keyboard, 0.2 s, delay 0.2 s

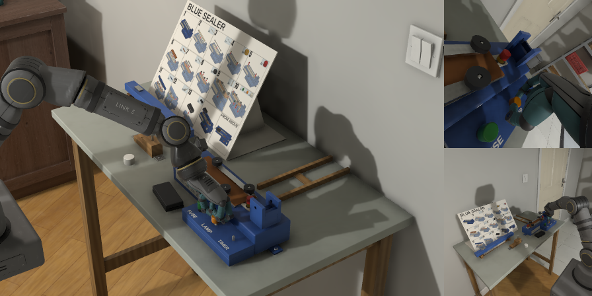R -16 975 1235, 0 100 0, 75 0 -66, 6, tips 16 26 90, 16 50 92, 5 38 53. Base. Camera 1018, 0 54 84, 100 0 0

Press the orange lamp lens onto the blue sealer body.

> x6
